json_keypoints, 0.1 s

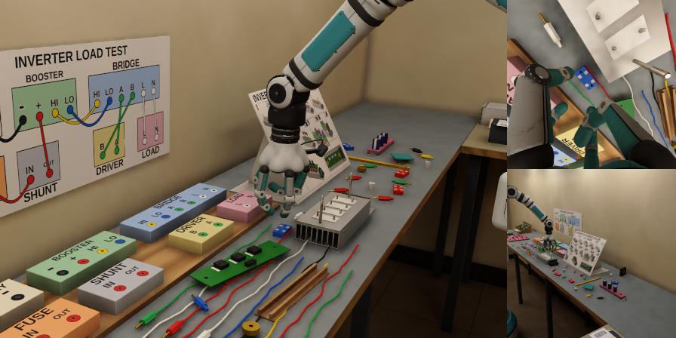R 662 83 69, 0 0 -100, -37 93 0, 54, tips 0 -55 146, -20 7 94, 14 20 146, -14 20 146, -49 -16 147. Base. Camera -124 954 523, 68 -67 -30, -69 -72 5
{"arm": {"points": [661.9, 83.1, 188.7, 675.2, 48.5, 68.7, 647.9, 116.8, 68.6], "thumb": [0.0, -55.3, 146.5], "index": [-19.8, 6.9, 93.5], "middle": [14.5, 19.7, 146.4], "ring": [-14.4, 19.9, 146.4], "little": [-48.5, -15.7, 146.9]}, "base": [0.0, 0.0, 0.000]}

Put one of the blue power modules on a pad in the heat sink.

{"arm": {"points": [661.7, 82.9, 163.5, 675.9, 48.1, 43.7, 648.4, 116.4, 43.3], "thumb": [0.0, -55.5, 146.5], "index": [-19.9, 6.9, 93.3], "middle": [14.6, 19.7, 146.3], "ring": [-13.9, 19.8, 146.4], "little": [-48.9, -16.4, 146.7]}}
